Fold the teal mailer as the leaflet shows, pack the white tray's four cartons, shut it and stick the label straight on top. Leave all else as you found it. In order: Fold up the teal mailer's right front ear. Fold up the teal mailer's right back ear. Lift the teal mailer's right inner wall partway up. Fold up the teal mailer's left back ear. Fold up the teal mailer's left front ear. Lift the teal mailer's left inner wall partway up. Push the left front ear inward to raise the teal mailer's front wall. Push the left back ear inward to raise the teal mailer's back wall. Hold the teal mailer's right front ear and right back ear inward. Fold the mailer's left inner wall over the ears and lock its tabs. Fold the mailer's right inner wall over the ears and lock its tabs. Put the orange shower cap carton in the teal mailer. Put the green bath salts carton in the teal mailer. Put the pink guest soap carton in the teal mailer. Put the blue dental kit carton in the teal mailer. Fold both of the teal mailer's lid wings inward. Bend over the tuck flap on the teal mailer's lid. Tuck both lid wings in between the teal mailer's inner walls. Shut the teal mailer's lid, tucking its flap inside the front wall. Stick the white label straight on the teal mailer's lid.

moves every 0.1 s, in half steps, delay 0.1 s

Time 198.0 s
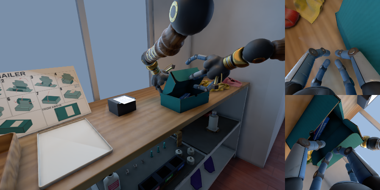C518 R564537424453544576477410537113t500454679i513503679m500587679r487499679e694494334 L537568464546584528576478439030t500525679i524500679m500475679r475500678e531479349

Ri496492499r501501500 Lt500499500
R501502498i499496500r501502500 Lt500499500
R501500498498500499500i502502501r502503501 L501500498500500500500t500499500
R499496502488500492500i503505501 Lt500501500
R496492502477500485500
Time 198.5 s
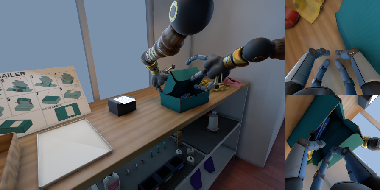C518 R564538424453546575475411539113t500454679i510496679m500587679r489502679e694494335 L537568464547584527576478439029t500524679i524500679m500475679r475500678e531479349

R496492499470500483500i502503500r499498500
R496496499469500482500r495496501 L499502497
R497498501468500479500r495494501
R497500501468498479500r495494501
R497500501467498481500r498499500
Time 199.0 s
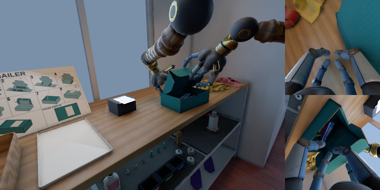C518 R564537424464572559462431561113t500454679i512500679m500587679r486497680e685498340 L537568464547584527576478439030t500525679i524500679m500475679r475500678e531479349

R499500502468500479500t500499500r501503499
R499502502468500479500m500495500r502504499
R497502501468502479500m500492500
R499502502468502479500m500490501r502501500
R500504500468500479500m500489501
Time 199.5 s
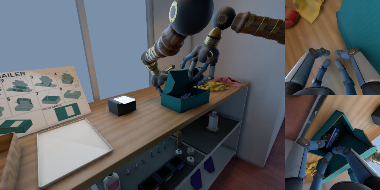C518 R564537424478591534452459578114t500453679i512500679m500587678r487500679e666502346 L537568464546584528576478439030t500525679i524500679m500475679r475500678e531479348

R499504502468500479500m500492502r501500500
R499504502467500478500m500493502
R497508501467500478500m500492502r501504499
R499514502466500478500i501502500r501506498
R502522497472500481500i501503500m500487502r501508498
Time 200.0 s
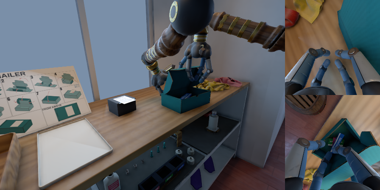C518 R564537424495600508447490585126t500453679i512499679m500598677r488498679e646502356 L537568464546584528576478439030t500525679i524500679m500475679r475500678e531479348

R505532492480498487500i501505500r501508499
R510548485494498494500i501505501r499508501
R512558482504500501500
R513560480507498504500
R512558482505498503500
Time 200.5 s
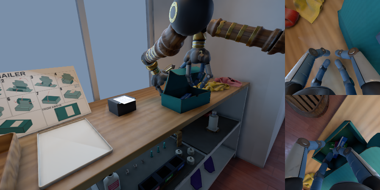C518 R564545422495600507448492585137t500453679i513502679m500610673r487504679e646502356 L537568464546584528576478439030t500525679i524500679m500475679r475500678e531479348

R510546488501498498500i499496499r501494500
Ri498494498r501492500
Ri498494498r502492500
Rr502495500
Ri501502500m500486504r501499500
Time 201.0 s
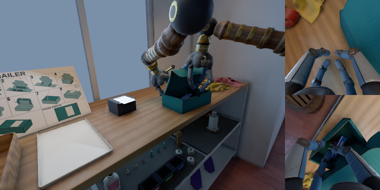C518 R564548422490599514448483584134t500453679i511496678m500607674r488495679e653502352 L537568464546584528576478439030t500525679i524500679m500475679r475500678e531479349

Ri503507502r500505500
hold
R508528491489500491500 Lt500501500i501500500m500499500r499500500
R506506494496502495500i500501500r498504500
R501482498504502501500i498501500m500491503r496505500
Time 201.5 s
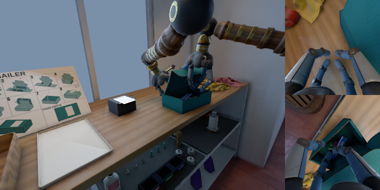C518 R565548421491599513448484584135t500453679i513500679m499608673r489499679e653503352 L537568464546584528576478439031t500526679i525500679m500475679r475500678e531479349

R499458502513502506500r495506500 Li501500500
R499444502520502510500i497503500m500496501r495505501 L499496497
R502440497522500514500i499500500r499500501 L482482498502502501500
R504440493525500516500i501499499r502497500 L462468496504506501500
R504456493523500513500r504496499e549496487 L461470494504506501500
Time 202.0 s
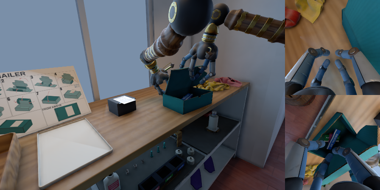C518 R565534422481594530451465580127t500453679i511501679m499600675r484504680e659503349 L534565464546584528575479438032t500526679i526500679m500474679r474500678e531480348

R503480495512498508500i501499500 L480486494
hold
Rr501499500
R501500498 L501500498
R505488496507500504500 L489490495502502501500
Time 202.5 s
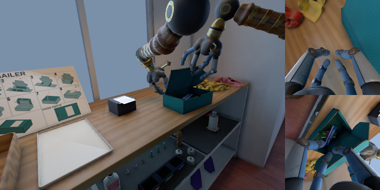C518 R565530422477590536452457577127t500453679i512500679m499600675r488500679e666502347 L530562464547584528574480436032t500526679i526500679m500474679r474500678e529479347

R510474495513498509500 L471476490504506501500
R535476513508490513500 L459466478507508500500
R564488542500478514500 L456462464507508500500
R582496558494472513500 L456460457506510502500
R583500564490470512500 L457462455506512502500
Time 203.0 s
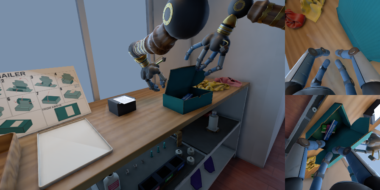C518 R575525428464586536449449569127t500453679i512500679m499600675r488500679e677500343 L521554458548583530570484431032t500526679i526500679m500474679r474500678e526482342

R580506564488470511500 L457464453507510500500
R576512564488470511500 L456462450507510500500
R568522564488470511500 L464462445507512500500
R559534563488470511500 L475462443507510500500
R554546559487470508500 L487464439504508501500
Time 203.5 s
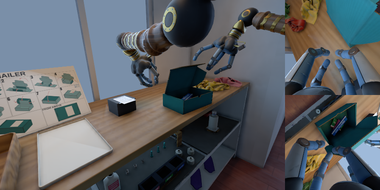C518 R595528445447584513435450558127t500453679i512500679m499600675r488500679e675500344 L510542444550581531563491423032t500526679i526500679m500474679r474500678e524487332

R550552554487470508500 L500464438504508501500
R534558536490474508500 L507470445503508499500
R513560516494482506500 L508476455501506498500
R503544502497490501500 L504486472501504498500
R502518497 L503496488
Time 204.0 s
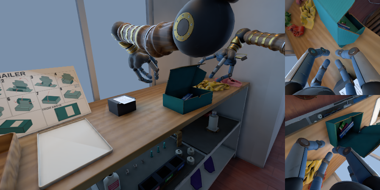C518 R604543455439578491428449546127t500453679i512500679m499600675r488500679e655502358 L510533431551580532559495420032t500526679i526500679m500474679r474500678e528493321

hold
L501502498
Lt500501500i501500500m500498500r499500500
R500502493 L506502494502500501500t500507500i507500500m500493500r493500500
R501504484 L514502490t500512500i512500500m500488500r488500500
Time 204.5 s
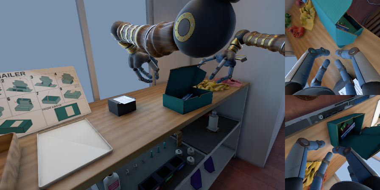C518 R604544455440579491427449546127t500453679i512500679m499600675r488500679e655502358 L510533430551580531559494419033t500527679i526500679m500474679r473500678e528493320

R503506478500498500500 L519502486503498502500t500514500i514500500m500486500r486500500
R503506478 L519502486505498503500t500509500
R500506478 L519504486
R500506478 L519504489503500502500
R500504481 L518506490i501500500
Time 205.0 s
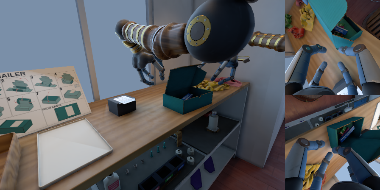C518 R604545450440579491426450545127t500453679i512500679m499600675r488500679e660502354 L515534427549580534560498420063t500541679i541500679m500459679r459500678e532496315

R498504482 L517506492
R495504482e522498493 L516506494498500499500
R498504482 L516506494
R495504482 L518504498496500495500
R489500481 L522504503492500495500
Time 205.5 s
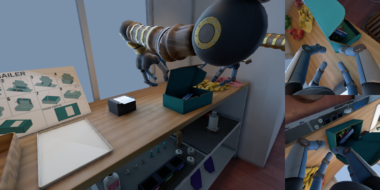C518 R603546445440579491426450545127t500453679i512500679m499600675r488500679e667502351 L519535425549580534560497420063t500541679i541500679m500459679r459500678e535497312

R484498480 L522502507490500493500
R482498484 L521502509492500495500
R484502485m501497501 L519502508t500501500
R491504485m501495501 L516502501
R498506484m500494502 L514504493508500505500
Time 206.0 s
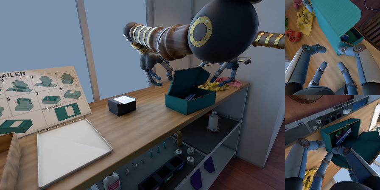C518 R599546441440579491426450545126t500453679i512500679m499599676r488500679e670501348 L525536427553580529559490420063t500541679i541500679m500459679r459500678e534496315

R505512484m500494501 L512506486517500511500
R510516485m500495501 L512508482521500511500
R510516485m500495501 L509508482523500513500t500501500
R507520490m500494501 L508510484523500515500
R504524493m500494501 L506514487526500515500
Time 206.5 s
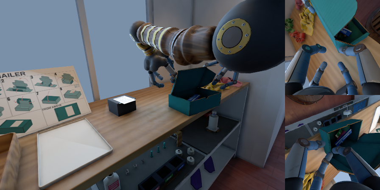C518 R600549437440579491427449545120t500453679i512500679m499593677r488500679e674501345 L528537425544579542559510420063t500542678i541500679m500458679r459500678e541500305

R503524495m500494501 L507516490528500516500t500501501
R503524495m500495501 L506516487527498517500
R502524497m500494501 L505516489525498516500
R501524498m500494501 L504518491525500514500
R500526500m500495501 L503518492523500513500
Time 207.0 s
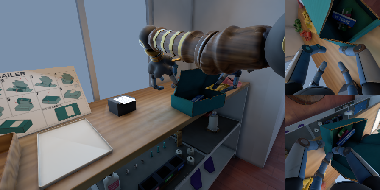C518 R601556437440579491427449545113t500453679i512500679m499586678r488500679e676500344 L529541423533573561555537426064t500542679i541500679m500458679r459500678e551502289

R500524500 L503518492522498514500
R500530500i500497500 L503520492522498514500
R499538502i499497500 L504520493523500513500
R499538502 L504516498516500508500
R500526500501500496500
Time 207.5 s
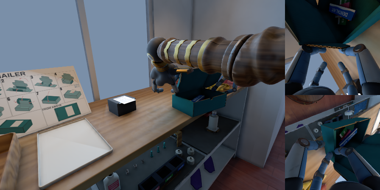C518 R601559437438578490427448545114t500453678i515510679m498587679r488500679e675500345 L529545421524562574549558435064t500542679i541500679m500458679r459500678e558502277

L500504500502498501500t500500499
R498522499m501493501
hold
Li499501500m500501500
R498520499 L493496500t500494500i494501500m500507500r506500500
R498514499 L481486497t500490500i488501500m500512500r511500500
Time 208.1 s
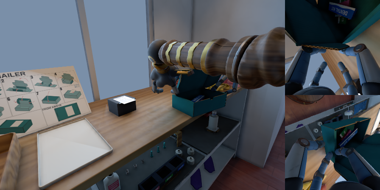C518 R601560437438578490427448545115t500453679i515511679m498587679r488500679e674501345 L529545421524561575549560436063t500541678i541500679m500459679r459500678e559502275

R498510499 L480478480502498504500t500489500i488500500m500512500r511500500
R498508499 L489474459506498506500t500490500i489500500m500507500r511500500
R507494504507500493500 L496470445508496510500t500495498i491500496m500509496r508500497
R516476515515502491500 L497466438510496514500t500501501i499500500m500501500r500501500
R519470522521502490500i496496498 L500464433511496512500t500500501i500499500m499500500r499500500
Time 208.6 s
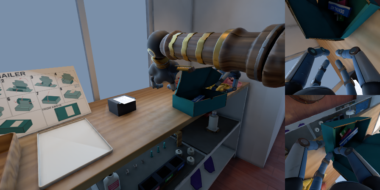C518 R602558439441580493426449544110t500453679i515504680m498582679r488500679e675501345 L525538412518559579547565440034t500527677i525500677m500474677r474500677e563501268

R517474521523502491500i498498499 L503464433511494512500t500493497i491500496m500509496r510500496
R510486511516500494500 L522482448508496510500t500499500i501500501m500499501r498500501
R505496503 L530500472t500500501i501500501m500499501r499500501
Rr499501500 Lt500495498i493500497m500507497r506500497
Rr499502501 Lt500500501i501500501m500499501r499500501
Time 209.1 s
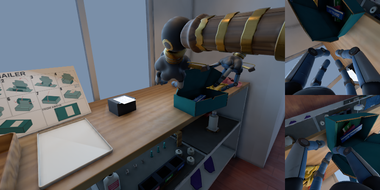C518 R605553443445584504423448537108t500453678i513501679m499581679r488499679e679500342 L529532399511555583543573446032t500526678i525500678m500474678r473500678e574496252

Rr500501500 Lt500498499i497500499m500503499r503500499
Lt500494497i491500496m500509496r509500496
L502502497t500502501i504500502m500497502r498500502
R501502498501500503500r501500499 L512504493
R503504499501500506500r502500499 L525508490502500501500
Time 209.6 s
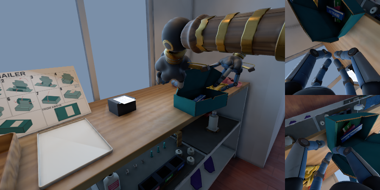C518 R605553443445583504423448537108t500453678i513501679m499581679r487500679e679500342 L529532399511555583543572446023t500522677i520500676m500480676r479500676e574496252

L534512491
Rr501500500 L537514491
Rr499500500 L525510495
hold
L501502498
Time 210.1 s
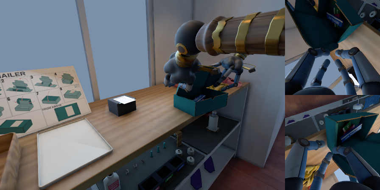C518 R605553443443582504425446537108t500453678i513501679m499581679r489500678e679499342 L537534397511555583542573446032t500526679i525500679m500474679r475500679e577494247

Rr499500501
Rt500509500i505499500m501506499r495500500
Rt500509501r495500501
Rt500510500i505499500r495500500
Ri505500500r495500500
Ri505500500r495500500
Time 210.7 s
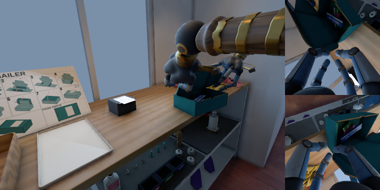C518 R605553443443582504425446537104t500462679i517500679m500586679r483500679e679499342 L537534397511555583542573446032t500526679i525500679m500474679r475500679e577494247

Rr495500500
hold
hold
Ri501500500
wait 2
R503498507512500496500 L511510509502498501500t500496500i496500500m500504500r504500500
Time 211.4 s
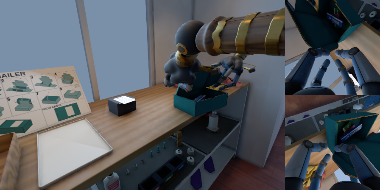C518 R605553443443582504425446537102t500465679i522500679m500586678r478500679e679499342 L537534397511555583542573446032t500526679i525500679m500474679r475500679e577494247

R507490512523500491500 L520518520503498502500t500495498i493500497m500507497r507500497
R503478502528500490500 L516518523t500499500i498500500m500502500r502500500
R497464493533500490500 L507516519502500501500t500498499i496500498m500504498r504500498
R494454484533500490500 L502516518t500492496i488500494m500512494r512500494
R494450480528500490500 L501514520t500499500i499500500m500501500r501500500
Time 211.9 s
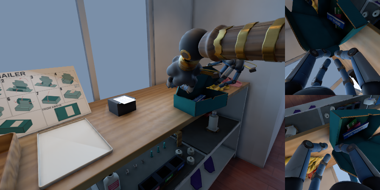C518 R606548444449584521420445525102t500465679i522500679m500586678r477500679e687497336 L540538402509553584542574448024t500523678i521500678m500479678r479500678e577494249

R498450477524500492500 L501514520t500496498i493500497m500507497r507500497
R501454479519500496500 L502514518t500493497i489500494m500511494r511500494
R502474487511500498500 L502510511t500491495i487500492m500513492
Lt500506504i509499505m500490505r490500505
R498502499 Lt500509505i512498506m500487506r488500506
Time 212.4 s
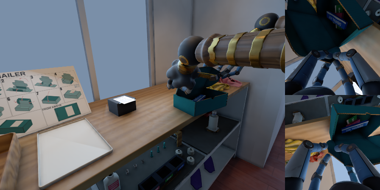C518 R606535440455581538417447515102t500465679i522500679m500587678r477500679e696492328 L540541407510553584542575448006t500514674i512502674m500488673r488500674e574496253

Lt500510506i513498507m501486507r487501507
Lt500503501i505499502m500495502r495500502
R501502498 Lt500499500i499500500m500501500r501500500
R503502499 Lt500498499
R503504499 Li498500499r502500499
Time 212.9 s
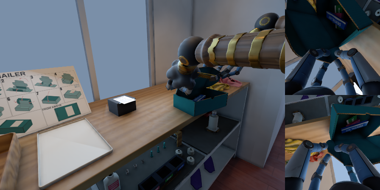C518 R606536440455581538417447514102t500465679i522500679m500587678r477500679e696492328 L540541407510553584542574448027t500523679i524500680m500476680r476500680e574496253

hold
hold
hold
Ri493500499r506500499
hold
Ri493500498r507500498
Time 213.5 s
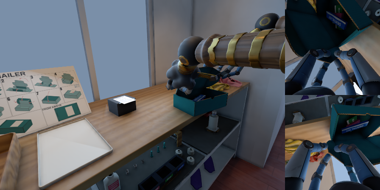C518 R606536440455581538417447514102t500465679i519500678m500587678r480500678e696492328 L540541407509553584542575448024t500522679i522500679m500478679r478500679e574496253

Ri491500496r508500497
Ri491500496r508500497
Ri492500496r508500497
Ri492500496r508500497
Ri492500496r508500496
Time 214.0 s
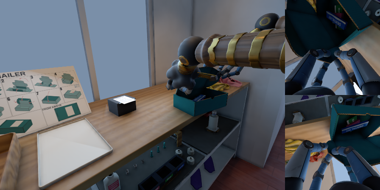C518 R606536440455581538417447514102t500465679i509500675m500587678r490500675e696492328 L540541407509553584542575448024t500522679i522500679m500478679r478500679e574496253

hold
hold
Rr508500496
hold
R498500499
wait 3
Lt500495500i495500500m500505500r505500500
R501502498
